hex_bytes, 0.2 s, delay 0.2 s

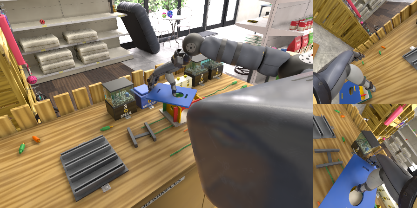R 14 374 646, -1 100 0, -92 -1 39, 86, tips 15 -1 125, 21 100 126, 3 100 125, -13 99 121, -28 97 106. L -452 251 282, 0 100 0, 57 0 -82, 96, tips 15 12 123, 21 -106 124, 4 -106 125, -13 -107 122, -28 -104 102. Camera 501, -2 56 83, 100 3 0

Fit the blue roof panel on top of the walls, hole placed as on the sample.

7E67AE8077FD80563242B800800800800800800800800800800800800800800800800800800800800800000800800800800800800800800800800800800800800800
